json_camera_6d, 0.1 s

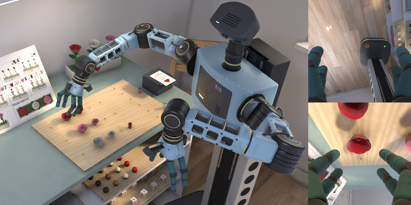R -389 28 1789, -44 87 23, 68 49 -55, 62, tips 18 -39 131, 19 39 131, -19 39 131, -19 -39 131. L 41 206 1225, -8 79 61, -49 -56 67, 112, tips 19 66 131, 19 -66 131, -19 -66 131, -19 66 131. Base. Camera 2012, 8 -79 -61
{"right": {"position": [-0.389, 0.028, 1.789], "rotation": [0.591, 0.081, 0.802, 0.678, 0.488, -0.549], "gripper": 0.062, "thumb": [0.018, -0.039, 0.131], "index": [0.019, 0.039, 0.131], "middle": [-0.019, 0.039, 0.131], "ring": [-0.019, -0.039, 0.131]}, "left": {"position": [0.041, 0.206, 1.225], "rotation": [-0.870, 0.244, -0.429, -0.487, -0.561, 0.669], "gripper": 0.112, "thumb": [0.019, 0.066, 0.131], "index": [0.019, -0.066, 0.131], "middle": [-0.019, -0.066, 0.131], "ring": [-0.019, 0.066, 0.131]}, "base": [0.000, 0.000, 0.000]}

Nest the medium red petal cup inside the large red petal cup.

{"right": {"position": [-0.390, 0.029, 1.791], "rotation": [0.589, 0.078, 0.804, 0.683, 0.484, -0.547], "gripper": 0.062, "thumb": [0.018, -0.039, 0.131], "index": [0.019, 0.040, 0.131], "middle": [-0.019, 0.039, 0.131], "ring": [-0.019, -0.039, 0.131]}, "left": {"position": [0.041, 0.206, 1.225], "rotation": [-0.870, 0.244, -0.429, -0.487, -0.561, 0.669], "gripper": 0.112, "thumb": [0.019, 0.066, 0.131], "index": [0.019, -0.066, 0.131], "middle": [-0.019, -0.066, 0.131], "ring": [-0.019, 0.066, 0.131]}, "base": [0.000, 0.000, 0.000]}
